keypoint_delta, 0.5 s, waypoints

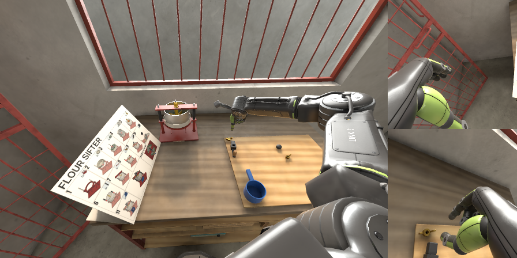R 216 514 593, 0 100 0, 39 1 92, 14, tips 15 26 124, 16 67 125, 6 44 75, -10 40 66, -21 39 60. L -462 224 87, 0 100 1, 58 1 -81, 96, tips 15 12 123, 21 -106 124, 4 -106 125, -13 -107 122, -28 -104 102. Base. Head -25 42. Camera 639, 0 67 74, 100 0 0

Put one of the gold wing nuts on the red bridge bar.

R498600501500499494496499505i500501500m500500500r500500500l500500500 L500500500 B500500500
